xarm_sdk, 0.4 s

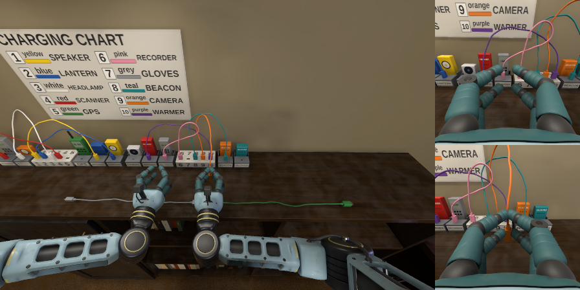R 493 26 104, 100 0 0, 0 -100 0, 0, tips 19 -4 131, 19 5 132, -19 12 131, -19 -10 130. L 495 199 111, 100 0 -1, 0 -100 0, 13, tips 19 15 131, 19 -15 131, -19 -15 131, -19 15 131. Base. Head 0 43. Camera 136 -1 572, 73 0 -68, 0 -100 0
right.set_servo_cartesian([493.1, 25.6, 103.8, 75.6, -89.9, 104.5])
right.set_gripper_position(0)
right.move_thumb(18.8, -3.6, 130.6)
right.move_index(18.6, 5.4, 131.8)
right.move_middle(-18.6, 12.2, 130.6)
right.move_ring(-18.6, -9.9, 130.1)
left.set_servo_cartesian([494.6, 199.5, 111.3, 169.4, -89.4, 10.8])
left.set_gripper_position(100)
left.move_thumb(18.7, 14.9, 131.4)
left.move_index(18.6, -14.5, 131.2)
left.move_middle(-18.6, -14.6, 131.2)
left.move_ring(-18.6, 15.1, 131.0)
base.move(0.0, 0.0, 0.0)
head.move(0.1, 43.0)

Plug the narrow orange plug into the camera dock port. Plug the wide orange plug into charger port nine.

right.set_servo_cartesian([493.3, 25.4, 103.7, 73.1, -89.9, 107.0])
right.set_gripper_position(4)
right.move_thumb(18.8, 24.0, 111.8)
right.move_index(18.6, -35.8, 97.0)
right.move_middle(-18.6, -27.5, 101.3)
right.move_ring(-18.6, 29.0, 100.9)
left.set_servo_cartesian([494.7, 199.3, 111.2, 174.9, -89.4, 5.3])
left.set_gripper_position(102)
left.move_thumb(18.7, 14.8, 131.4)
left.move_index(18.6, -14.8, 131.3)
left.move_middle(-18.6, -15.0, 131.1)
left.move_ring(-18.6, 14.2, 130.6)
base.move(0.0, 50.9, 0.0)
